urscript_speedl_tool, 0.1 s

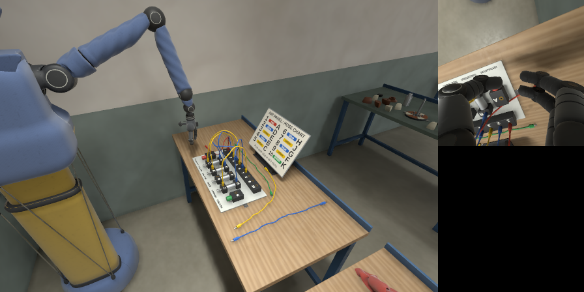R -209 860 1318, 0 100 -1, 2 1 100, 29, tips 0 -27 159, 15 25 160, -15 25 160. Base. Camera 1847, -1 57 82, 100 2 0

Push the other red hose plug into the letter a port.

speedl(in_tool([-0.094, 0.130, 0.079, 0.04, -0.06, 1.76]), a=5)
rq_move(205)
set_thumb([0.000, 0.000, 0.000])
set_index([0.000, 0.000, 0.000])
set_middle([0.000, 0.000, 0.000])
set_base([0.000, 0.000, 0.00])
